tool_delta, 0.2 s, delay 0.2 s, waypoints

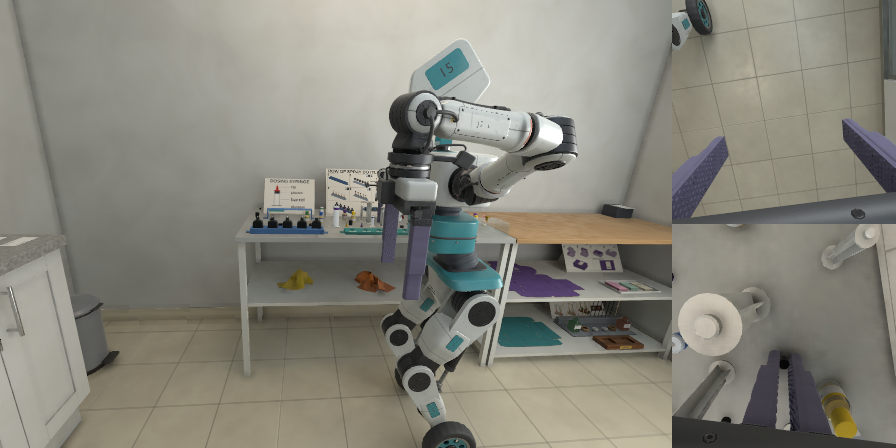R 265 453 1687, 0 100 0, 31 0 95, 11. L 117 224 494, 0 100 0, 10 0 -100, 128. Base. Camera 469, 1 28 96, 100 -4 0

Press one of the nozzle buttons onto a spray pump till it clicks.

R503497427500500500490 L500500500 B500500500
